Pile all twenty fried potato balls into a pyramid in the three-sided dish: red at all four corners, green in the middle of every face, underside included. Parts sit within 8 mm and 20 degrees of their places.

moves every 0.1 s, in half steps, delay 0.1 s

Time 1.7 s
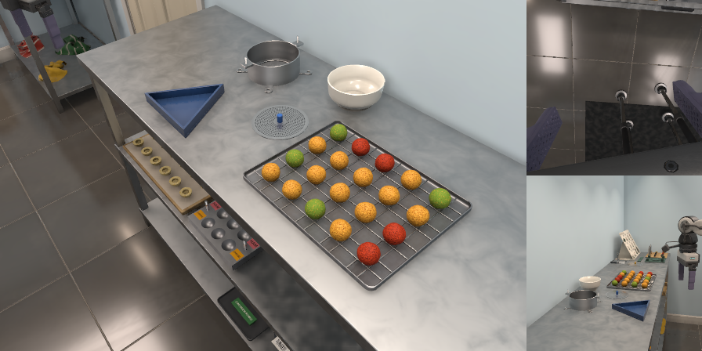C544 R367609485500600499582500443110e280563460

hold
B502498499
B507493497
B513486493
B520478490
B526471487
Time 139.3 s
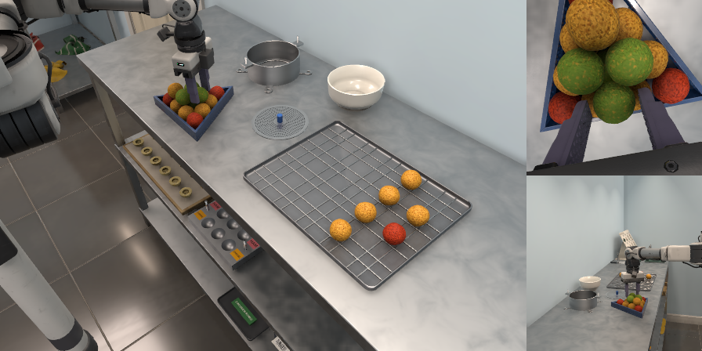C544 R452646480500600500538500593047e362578470

R535450450500514500500e529480508
R553468428500522500500e549484515
R562488415500524500510e562490520
R565502409500526500500e573498522
R565504409500526500500
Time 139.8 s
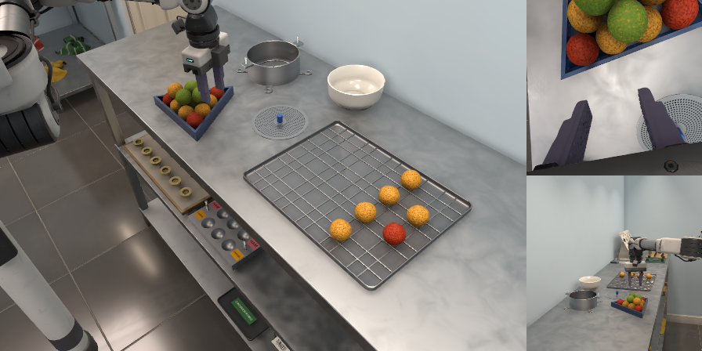C544 R465639461500600500555500584047e375575474

R566506408500526500500
R566506408500526500500
R565506409498526500500
R565506409498526500500
R565506409500526498500
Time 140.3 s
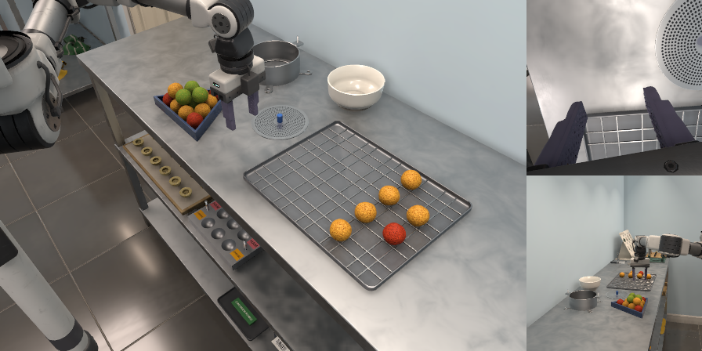C544 R480641439499600500572500570057e396574477

R565506409500526498500
R565506409500526500500
R565506409500526500500
R565506409500526498500
R565506409500526498500
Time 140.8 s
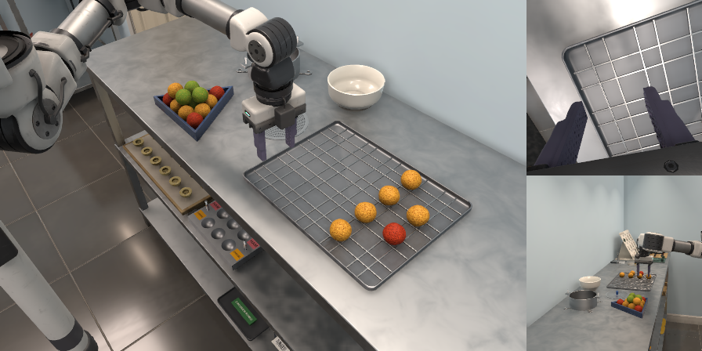C544 R499643412500600500587500548057e431575471

R565504409500526500500
R564506407500526500500
R564508407498526499500
R563510411498526499500
R557512421500524500500
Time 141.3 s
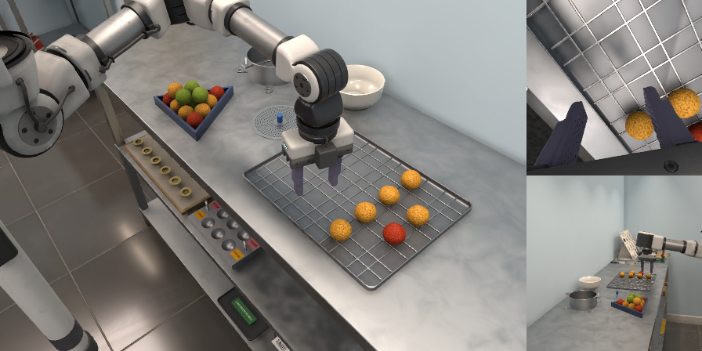C544 R516645387500600500597501526057e457578455

R548516433500520500500
R531520456500514498500
R517522475500510498500
R508514490
hold
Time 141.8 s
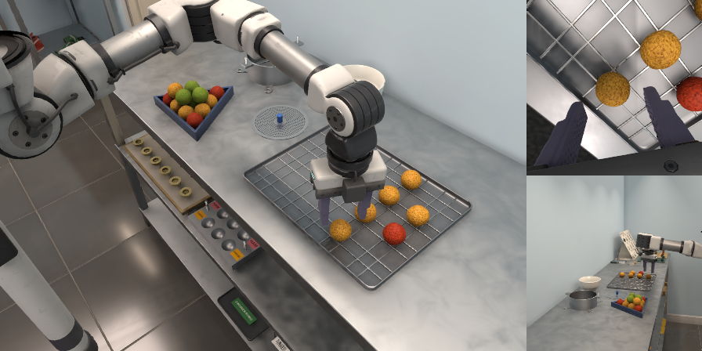C544 R524649377500600500599500514057e467581446

hold
hold
hold
R496512501
R494524501
R496534501
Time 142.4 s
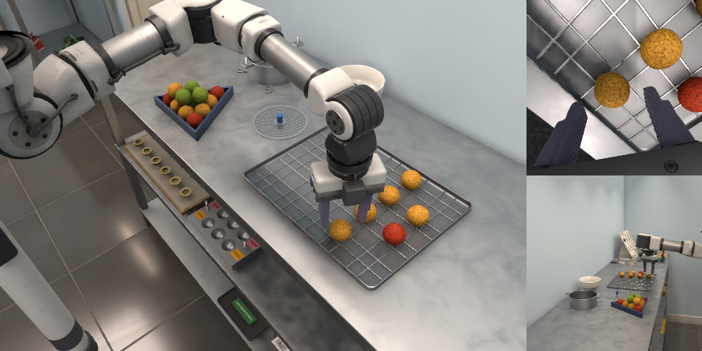C544 R523652377500600500599500514057e466582447

R498538500500500500483
R498534500
R500524500
R500512500
hold
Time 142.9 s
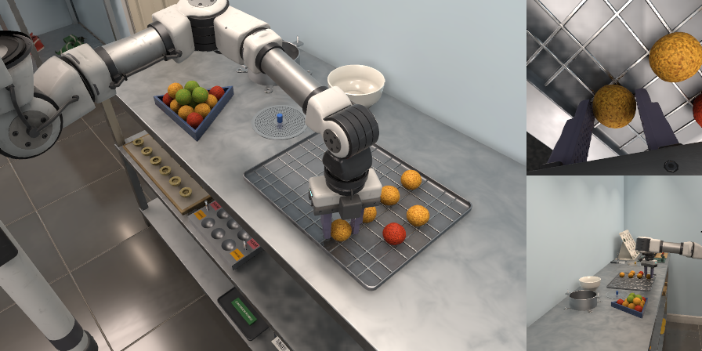C544 R523659377500600500599500514040e467586447

hold
R500500500500500500493
hold
hold
hold
hold
R500500500500500500507
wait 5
R500482500
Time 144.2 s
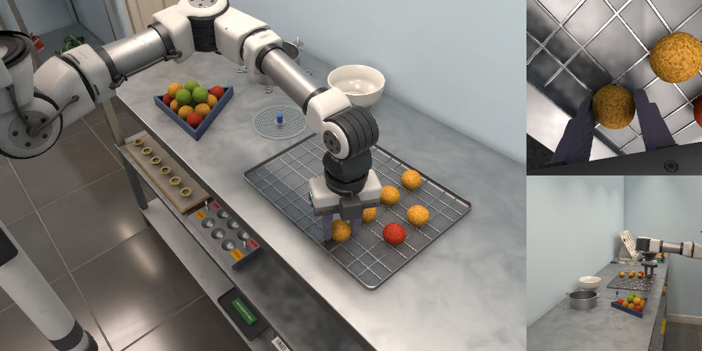C544 R523659377500600500599500514038e467586447

R497462503
R487440515e480476519
R473430533
R456440556
R441458574
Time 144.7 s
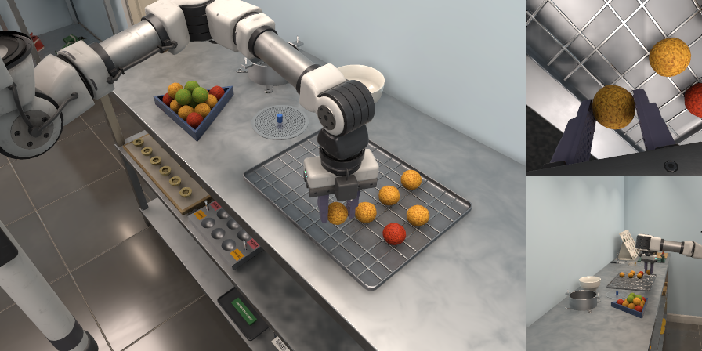C544 R519646382501600500599500514038e459579453

R434476584
R432488584
R432492584
R430492587
R430492587
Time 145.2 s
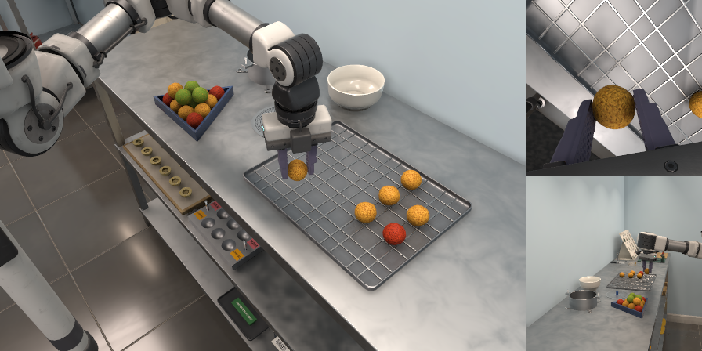C544 R503641401501600500599499514038e440576467

R432494586
R432494584
R430494585
R430492587
R430492587500500502500e389510508
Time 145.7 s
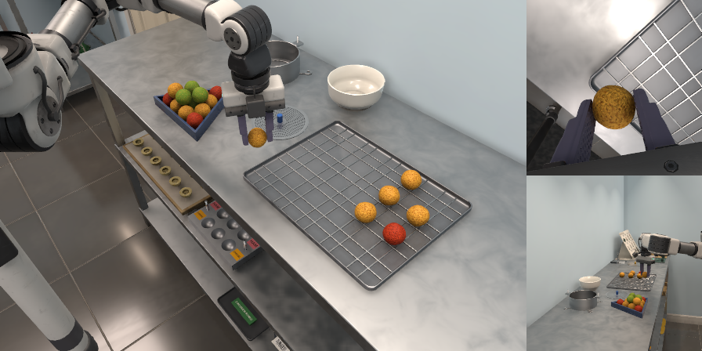C544 R483639427501600500599499514038e403576477

R432492584
R432494584
R430494587
R430492587
R430492585
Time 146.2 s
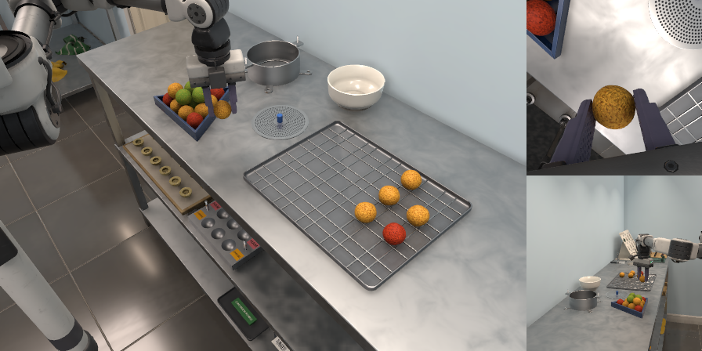C544 R465637450500600500599500514038e374578474

R431496582
R440502576
R449508563
R465516543
R481518523
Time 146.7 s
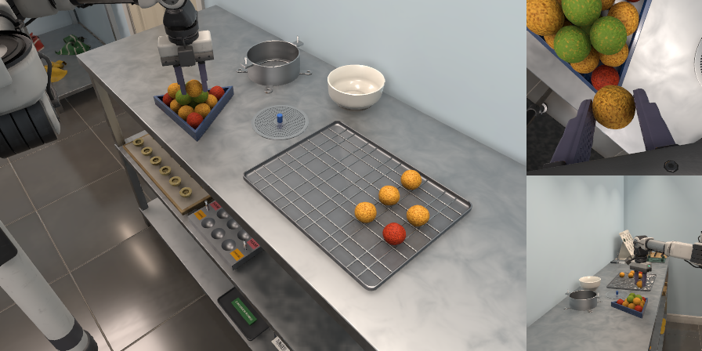C544 R449637469500600499599500514038e357581468

R492512510
hold
hold
hold
R501516498
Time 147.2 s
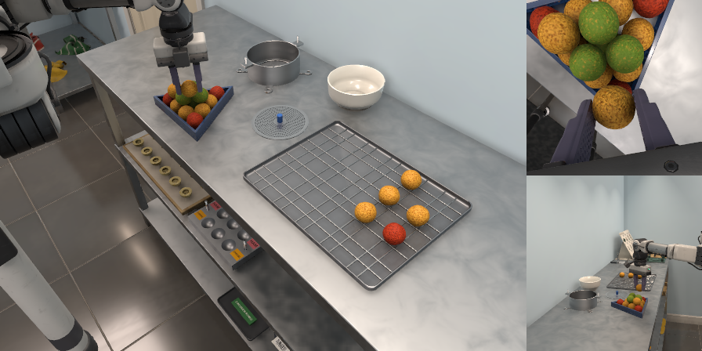C544 R447639471500600500599500514038e356582467

R500532498
R500540498
R500540500
R500534500
R500524500500500502510
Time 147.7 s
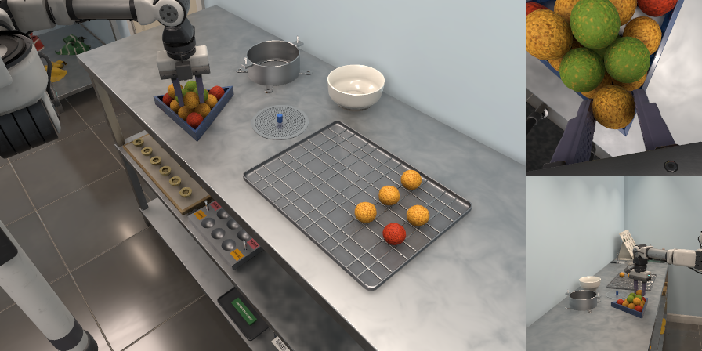C544 R447649471500600500599500514038e356586468

R500512498500500500509
hold
R500500500
hold
hold
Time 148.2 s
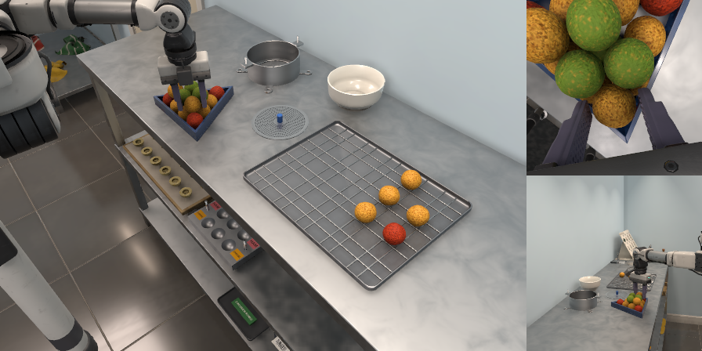C544 R447650471500600500599500514047e357587468

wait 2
R500482500
R503464497500502500500
R520452481500508500500
R542450461500514502500
R562466442500520502500e571486528
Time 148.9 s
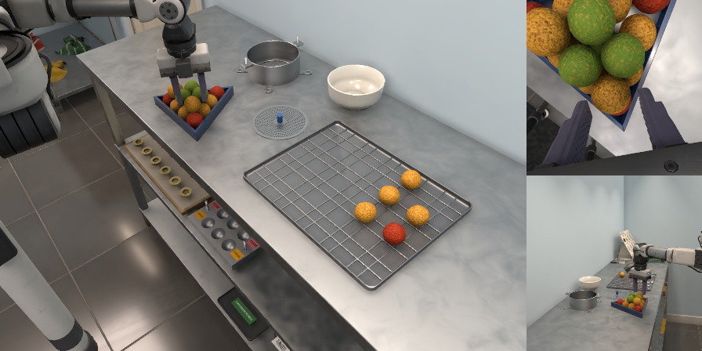C544 R449644469501600500599499511047e358584469

R576486430500524500510
R579500426500526498500
R581506425500526500500
R581506425500526500500
R581506425500526500500
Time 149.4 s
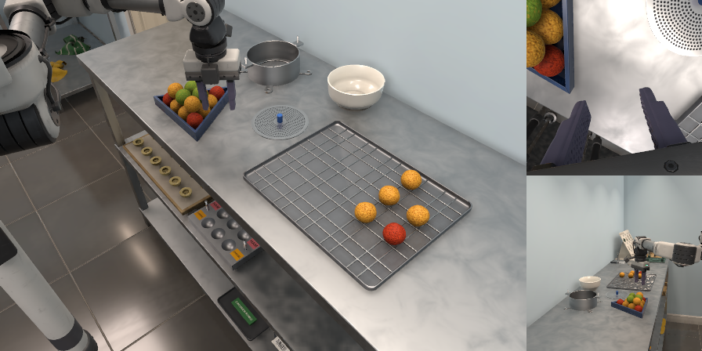C544 R468640451500600500599500490056e381581476

R579506426500526498500
R579506426500526498500
R581506425500526500500
R580506423500526500500
R580506423498526499500
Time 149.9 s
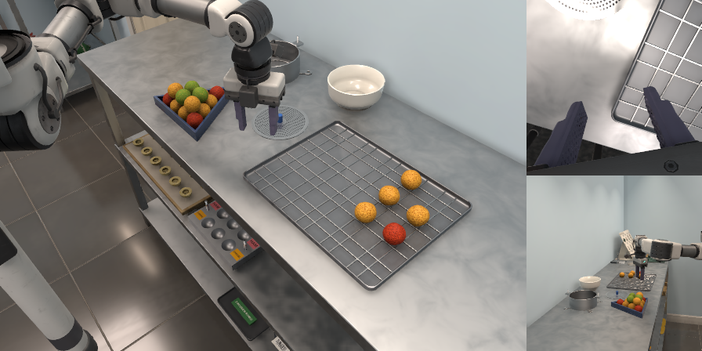C544 R491642429499600501593501464057e417581476

R579504426498526499500
R579504426500526500500
R579506426502526500500
R579506426500526498500
R579506426500528498500
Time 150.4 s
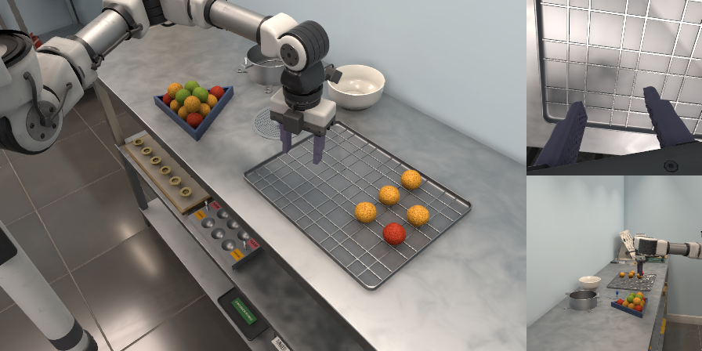C544 R513643409499600500582501442057e445582465

R579506426500528498500
R577510428500526498500
R569514436500522500500
R557518447500518500500
R539520464500514498500
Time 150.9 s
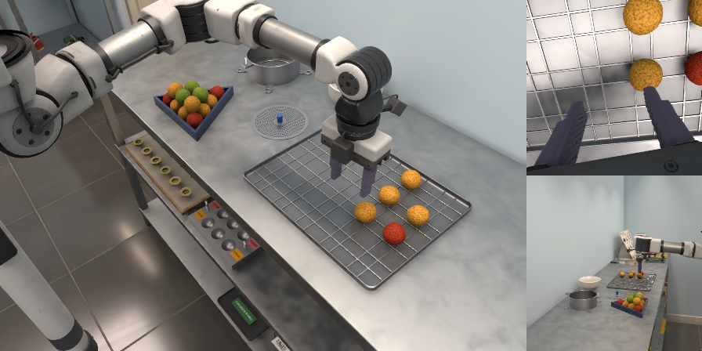C544 R531645392499600500567500426057e462584451

R521520483500510498500
R509514494
hold
hold
hold
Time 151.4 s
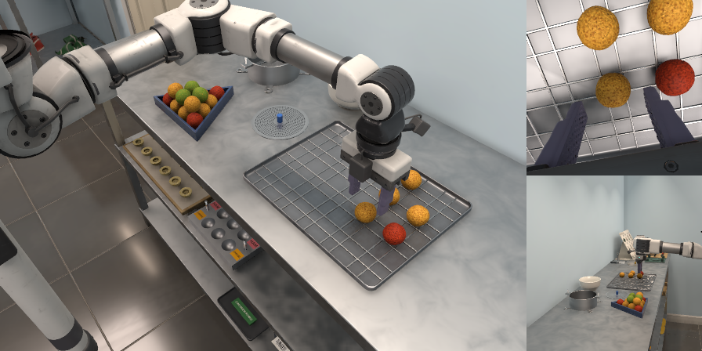C544 R537649387500600500561500421057e468586446

R500510500
R498524500e502520500
R498536500
R500540500500500500483
R500532500
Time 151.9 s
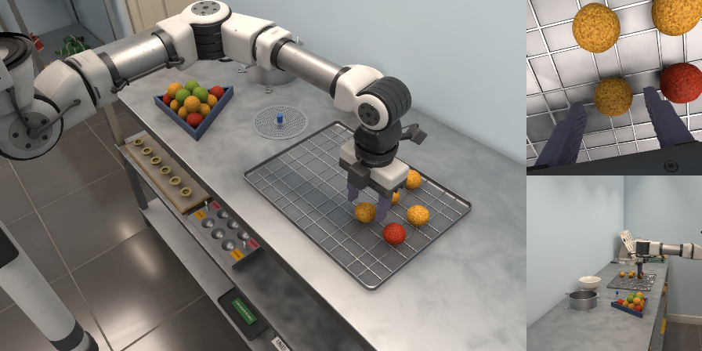C544 R536655387500600500561500421057e468590446

R500524500
R500512500
hold
hold
R500500500500500500496
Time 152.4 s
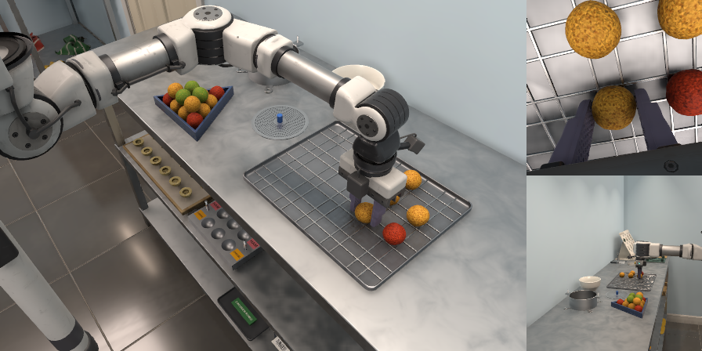C544 R536659387500600500561500421040e468592446

hold
R500498500500500500495
hold
hold
hold
R500482500
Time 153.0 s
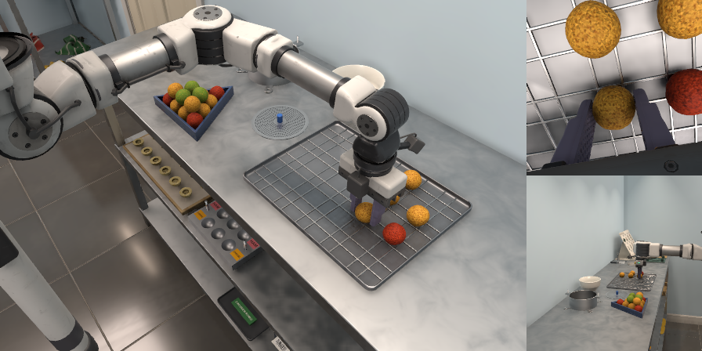C544 R536659387500600500561500421038e468592446

R499462502
R487442515
R473432533
R456440556
R443460573
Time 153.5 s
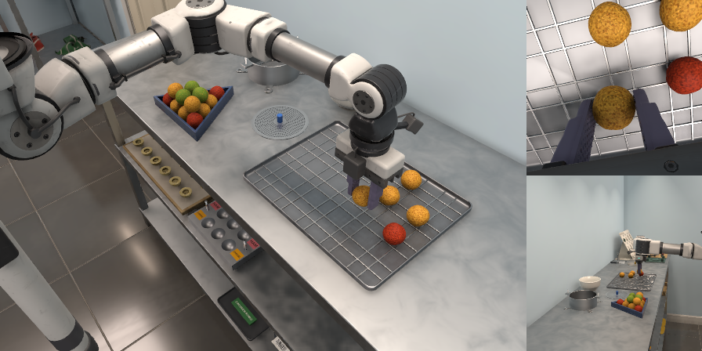C544 R533646391500600500561500421038e461585452

R435478581
R432488584
R432492586
R432492586
R432494584
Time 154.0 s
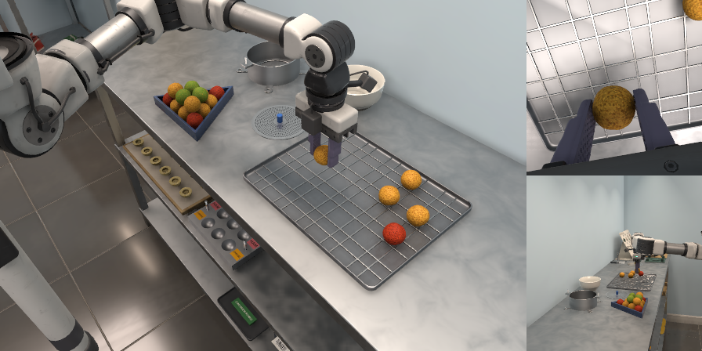C544 R515641414501600500561500421038e439582468

R432494584
R432492586e404506535
R432492586
R432494586
R432494584
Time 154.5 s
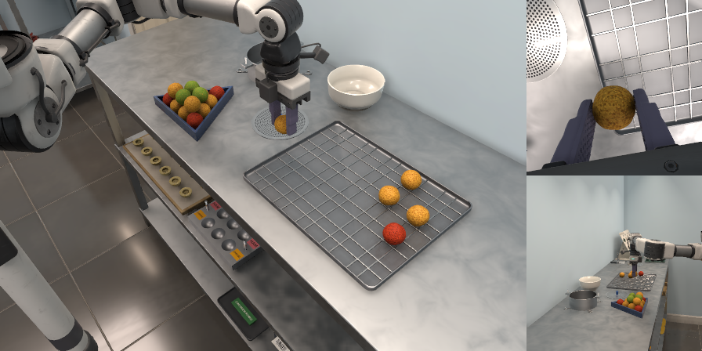C544 R497639437501600500561499421038e412583477

R432494584
R432494586
R432492586
R432492584
R432494584
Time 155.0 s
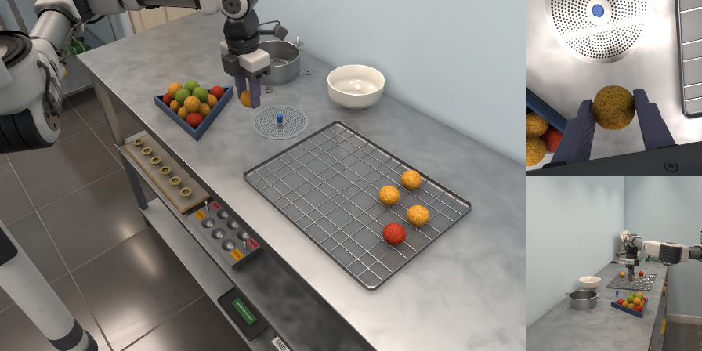C544 R479637459501600500561499421038e387583477

R432494584
R432494586
R434496584
R441502574
R451508561
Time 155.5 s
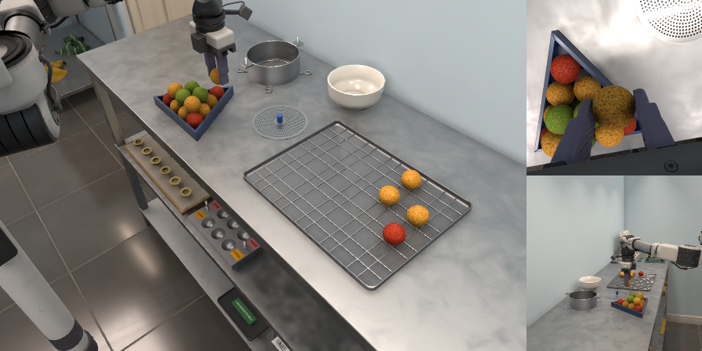C544 R461636482501600500561499421038e369584473

R467514543500500502500
R481518525
R492514510
hold
hold
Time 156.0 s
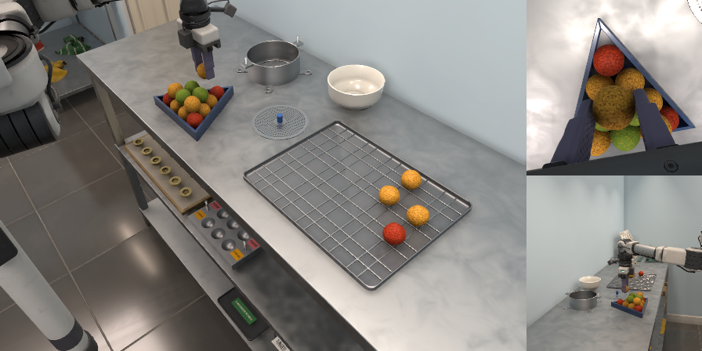C544 R455640490500600500561500421038e366586472

hold
R500514498
R500532498
R500542498e498526500
R500540500e498526500
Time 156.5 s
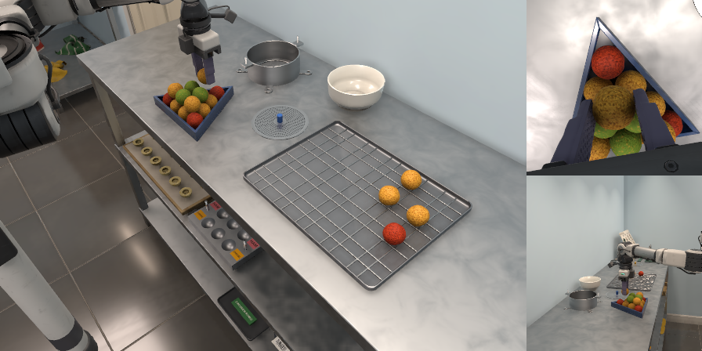C544 R455645490500600500561500421038e366589472

R500532500e498522500
R500524500502500500510
hold
R500504500
hold
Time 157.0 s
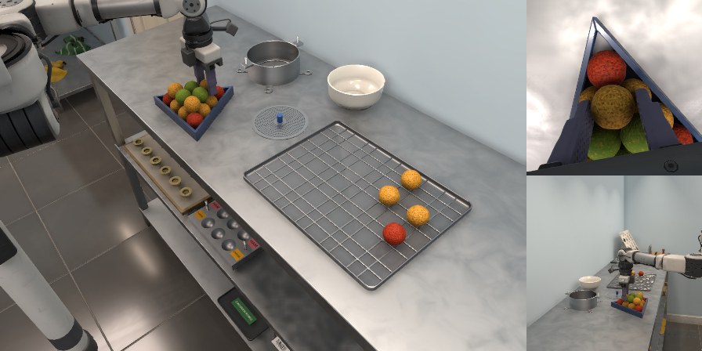C544 R455650490500600500561500421048e366592472

hold
hold
R500482500
R503464497
R519450483
R538450462
